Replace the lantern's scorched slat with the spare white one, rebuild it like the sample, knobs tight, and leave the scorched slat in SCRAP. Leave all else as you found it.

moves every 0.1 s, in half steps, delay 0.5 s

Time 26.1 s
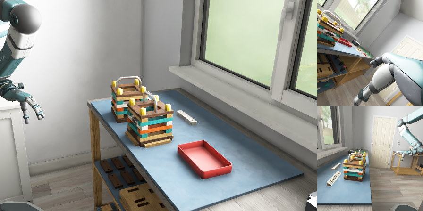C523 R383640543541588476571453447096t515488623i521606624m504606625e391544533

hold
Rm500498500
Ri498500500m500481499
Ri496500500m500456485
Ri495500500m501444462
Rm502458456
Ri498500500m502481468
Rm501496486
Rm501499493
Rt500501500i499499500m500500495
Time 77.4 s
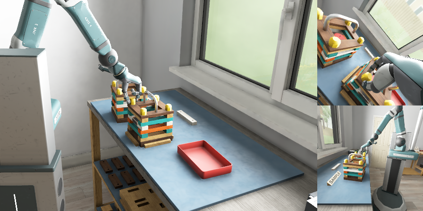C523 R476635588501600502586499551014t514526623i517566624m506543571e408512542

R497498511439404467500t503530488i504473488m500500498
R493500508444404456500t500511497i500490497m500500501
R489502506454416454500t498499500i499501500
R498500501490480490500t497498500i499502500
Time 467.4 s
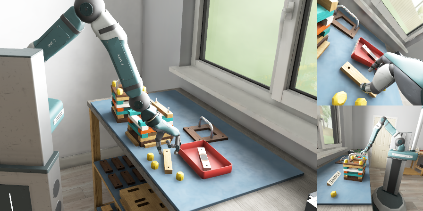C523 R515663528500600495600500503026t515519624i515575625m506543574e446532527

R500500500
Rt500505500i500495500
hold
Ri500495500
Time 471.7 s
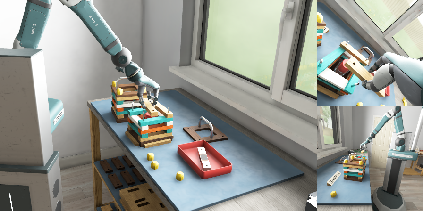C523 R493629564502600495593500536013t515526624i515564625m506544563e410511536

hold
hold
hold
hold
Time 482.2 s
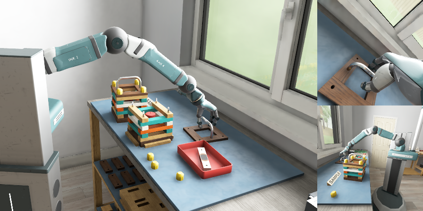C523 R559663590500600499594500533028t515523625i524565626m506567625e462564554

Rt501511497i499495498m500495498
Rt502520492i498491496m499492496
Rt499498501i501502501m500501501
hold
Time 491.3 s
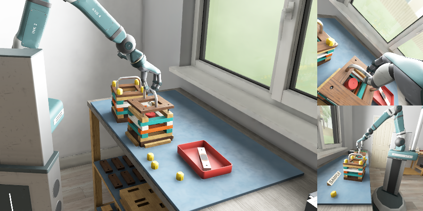C523 R495621581501600498590500544005t515536624i524556625m507557625e409511539

Rt500502499
R500500500
R500506500
R500508500m499498500
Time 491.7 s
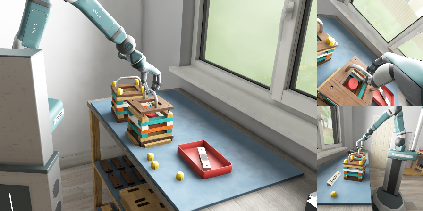C523 R495622581501600498590500544005t515537625i524557625m507557625e409511539

R503508501
hold
R498502501t500503499
R496502500
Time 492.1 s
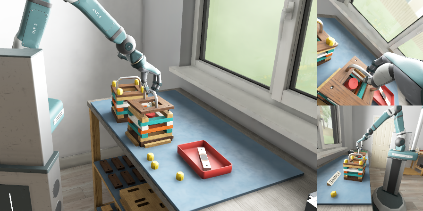C523 R495622581501600498590500544005t515537625i524557625m507557625e409512539

R496502497
R501500497
R503500501m501499499
R502500504
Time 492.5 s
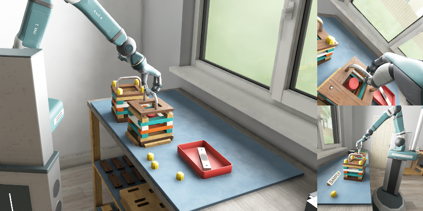C523 R495623581501600498590500544005t515537624i524557625m506557626e411512539

R498500501
R496500497m500499499
R500502496
R504502498
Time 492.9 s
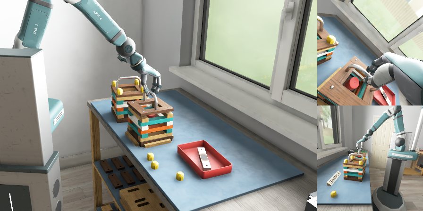C523 R495624581501600498590500544004t515537624i524557625m506557626e411512539

R502502504
R497500504t499502499
R497500499
R498502496m499499499
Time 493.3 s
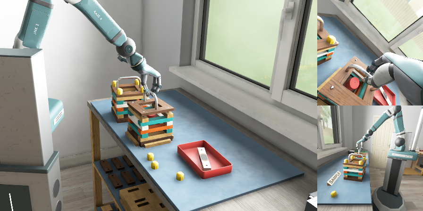C523 R495624581501600498590500544004t515537624i524557625m507557625e411512540

R499506498t500501500
R501508502
R501510502
R500510500m500499500
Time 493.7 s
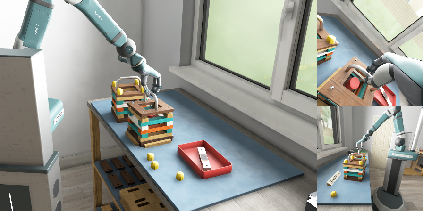C523 R495625581501600498590500544004t515537624i524557625m507557625e411512540

hold
hold
Rt500497500i500503500m500503500
Rt500485500i500515500m500515500
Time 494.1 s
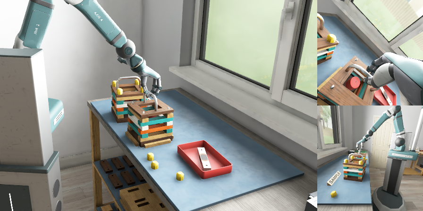C523 R495626581501600498590500544005t515537624i524557625m506557625e412512540

Rt500484500i500516500m500516500
Rm500512501
hold
hold
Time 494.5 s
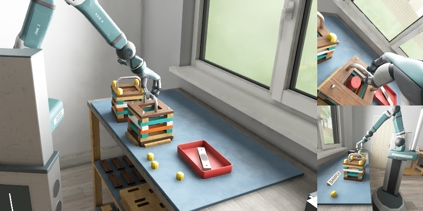C523 R495627581501600498590500544003t515538624i524556625m506556625e413513540

hold
hold
hold
hold
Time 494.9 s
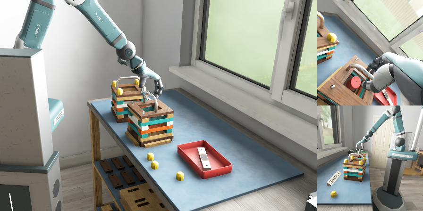C523 R495627581501600498590500544034t515523624i524571625m506572625e413513540

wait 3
R500486500
R500466500
R500454500
R500452500
R500468500
hold
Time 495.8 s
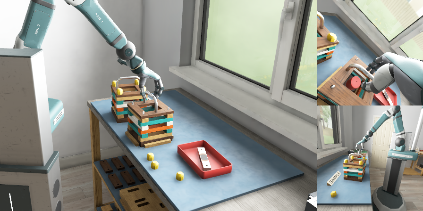C523 R495627581501600498590500544036t515522624i524572625m506572626e413513540

R500498500
hold
hold
Rt501498501i500503501m500498499
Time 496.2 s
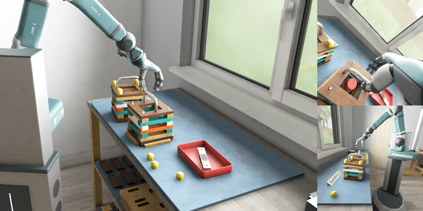C523 R495618581501600498590500544036t515522624i524572625m506572626e408511538

Rt500490502i498512502m499487491
Rt500478501i495524501m499475474
Rt500472499i495528498m500477461
Rt501476497i494521496m501485464
Rt500486497m501495478
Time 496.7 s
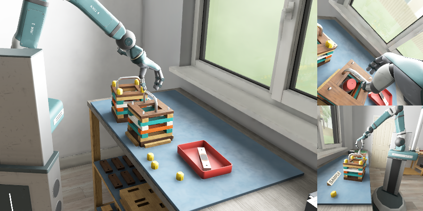C523 R495617581501600498590500544036t515521624i524572625m506572626e407511538

Ri497504499m501499489
Rm500499494
Rm500500496
hold
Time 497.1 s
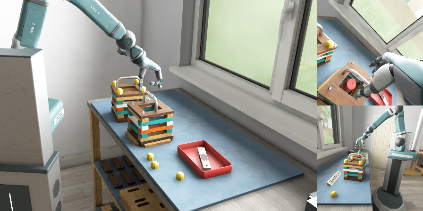C523 R495617581501600498590500544060t515497625i519599626m505546593e407511538

Rt501506502i500494502
R504508486500504500500t501517502i500483502
R509518470500506500500t500516501
R512530448499510498500t500512500i500489500
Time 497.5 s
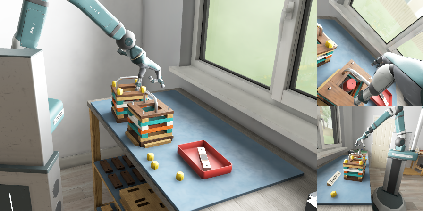C523 R495617581501600498590500544071t515488623i516606624m506543576e407511538

R514538431499514498500t500509499i500491499
R513546420499518498500t500513500i500490500
R512548414498518496500t500513500i500489500
R508548411498518496500t500502500i500498500
R505548409498518496500t501512498i501487498m500500498
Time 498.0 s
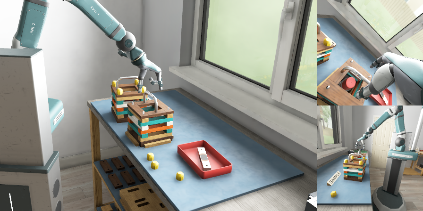C523 R496619578501600498591500542051t516502625i515591626m506544574e407511537

R501548410498518496500t500502500i500495500m501500500
R498550410496518497500t500503500m500500501
R495558416497516499500t500505500i500495500m500500501
R495568428497514499500t501520496i502480495m500500497
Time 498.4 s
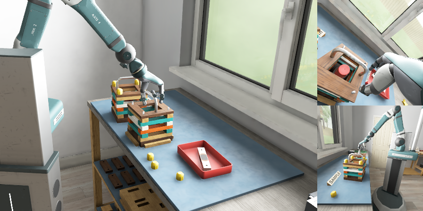C523 R499628563502600497595499531032t515515625i516580626m506544574e412512536

R495578450499510498500t499500500i499501500m499500500
R497582474t499494501m500500501
R499570489499502498500
R500552496
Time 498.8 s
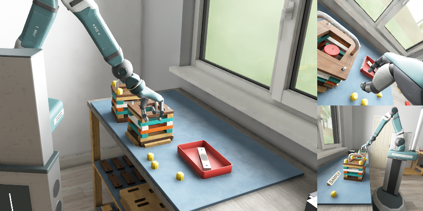C523 R499639544504600496598497517023t516520624i516572625m507543574e419514532

R499530498
hold
hold
hold
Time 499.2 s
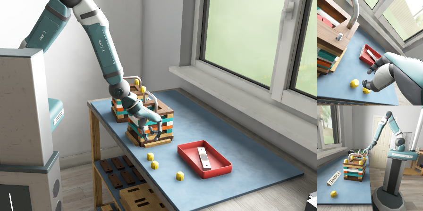C523 R498655534504600494599497510015t515526624i516568625m506543574e434522529

R498518501501502502500
R497538499503504501500
R500544500
R500540500
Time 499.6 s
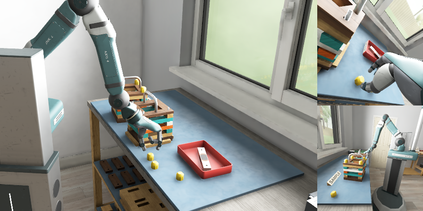C523 R498662533504600494599496509022t515521624i515573625m506543575e440527529

R498524501
hold
R500500500
Rt500506500i500495500
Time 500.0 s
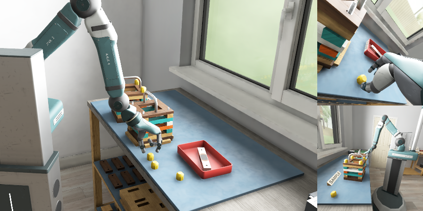C523 R498666533504600495600497508023t515520624i515573625m506543575e443530529

hold
Rt500506500i500495500
Rt500505500i500495500
Rt500505500i500495500
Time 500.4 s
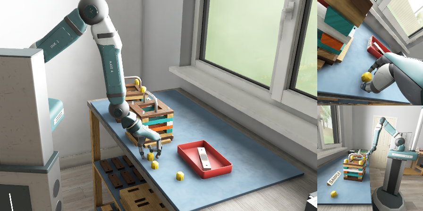C523 R498672533504600495600496508023t515520624i515573625m506543575e448534529

Rt500505500i500494500
Rt501503499i501496499m500500499
Rt501507498i501493498m500500497
Rt501510497i502490497
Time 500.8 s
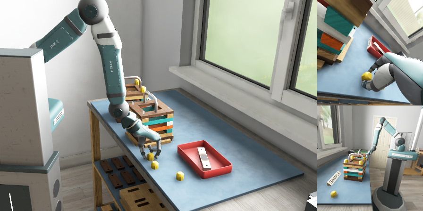C523 R498672533504600495600496508014t515526625i515568625m506543575e448534529

Rm500500497
Rt501511497i502489497m500500497
Ri501489497m500500497
Rm500500497
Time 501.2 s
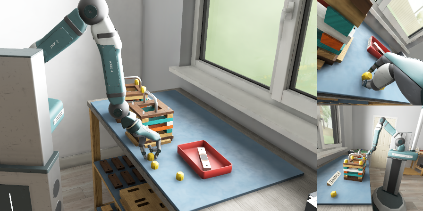C523 R498672533504600495600496508011t515528625i515565626m506544574e448534529

hold
Rm500500497
hold
Rm500500497
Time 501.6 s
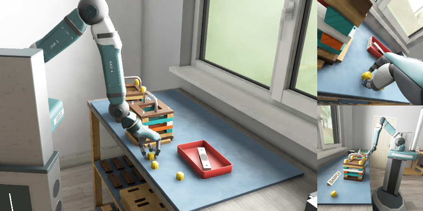C523 R498672533504600495600496508010t515529624i516565626m507544570e448534529

R500496500
R500482500m500500497
R500462500
R500436500
R500418500m500501499
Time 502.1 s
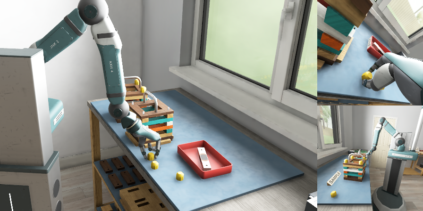C523 R498672533504600495600496508010t515529624i515565625m507544566e448534529

R499410507501498502500
R497408515501496502500
R493414533500492500500
R489424551500486500500
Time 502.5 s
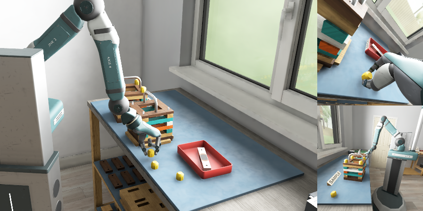C523 R498666533504600495600496508010t515529624i515565625m507544563e445531529

R486440569500482500500
R480452580500480500500
R476460581501478502500
R476464577501480502500
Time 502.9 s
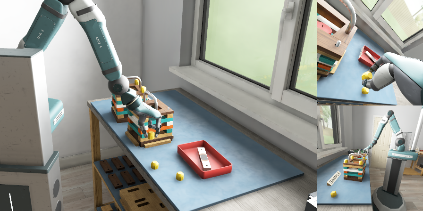C523 R497647536504600496599496510010t515529624i515565625m507545562e428518530

R479472562500484500500
R484480545500488500500
R491490525
R497498511
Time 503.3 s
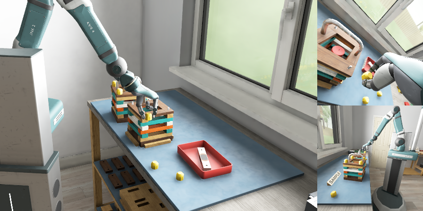C523 R494634550505600496597496523010t515529624i515565625m507545562e413512533

hold
hold
hold
R501500502500500500500
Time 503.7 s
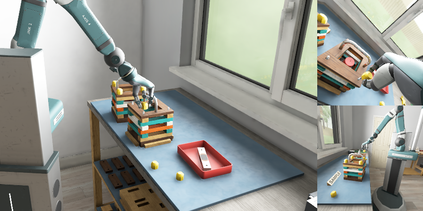C523 R490629561505600496594497534010t515529624i515565625m507545562e406510534

R500506500t500514496i502485495
R497518499t500515496i502484495
R496524497i503484495
R497522499t501516495
R500514500
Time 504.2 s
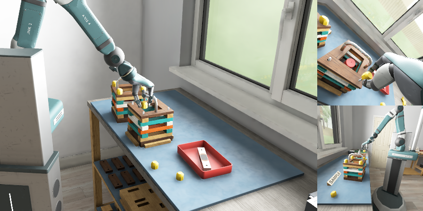C523 R489629562505600496594497534010t515529624i515565625m507545562e406510534

hold
R500500500
hold
hold
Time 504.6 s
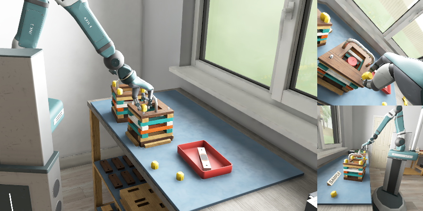C523 R489632562505600496594497534010t514529624i515564625m507545562e408511535

R500502500
R500506500
R500508500
R500506500
R500504500
Rt503515496
